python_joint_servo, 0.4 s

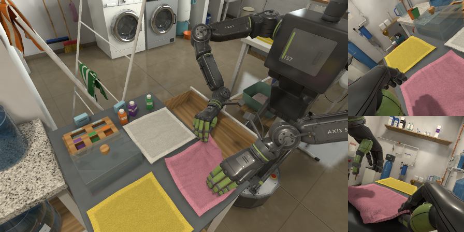R joints 79 34 -122 105 153 56 -38, 550 -52 897, 52 44 -74, 82 1 57, 0, tips 15 39 124, 22 50 126, 5 48 126, -12 46 122, -28 49 109. L joints 99 27 -122 78 69 -31 62, 647 112 941, 7 -12 -99, -98 19 -9, 85, tips 15 4 124, 21 -97 125, 4 -97 125, -12 -98 121, -27 -95 107. Torso joints 448. Base. Camera 982 231 1495, -48 -53 -70, -78 62 6
right.servo_j([1.380, 0.600, -2.129, 1.833, 2.669, 0.983, -0.656])
right.gripper.move(0.000)
right.move_thumb(0.015, 0.039, 0.124)
right.move_index(0.022, 0.050, 0.126)
right.move_middle(0.005, 0.048, 0.126)
right.move_ring(-0.012, 0.046, 0.122)
right.move_little(-0.028, 0.049, 0.109)
left.servo_j([1.734, 0.467, -2.129, 1.356, 1.199, -0.543, 1.082])
left.gripper.move(0.085)
left.move_thumb(0.015, 0.004, 0.124)
left.move_index(0.021, -0.097, 0.125)
left.move_middle(0.004, -0.097, 0.125)
left.move_ring(-0.012, -0.098, 0.121)
left.move_little(-0.027, -0.095, 0.107)
torso.move(0.448)
base.move(0.000, 0.000, 0.000)

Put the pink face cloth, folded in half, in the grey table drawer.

right.servo_j([1.350, 0.592, -2.134, 1.860, 2.664, 1.037, -0.675])
right.move_thumb(0.020, 0.076, 0.104)
right.move_index(0.018, 0.028, 0.115)
right.move_middle(0.005, 0.037, 0.119)
left.servo_j([1.609, 0.386, -2.008, 1.025, 1.637, -0.558, 0.438])
left.move_thumb(0.015, 0.003, 0.124)
left.move_little(-0.027, -0.097, 0.106)
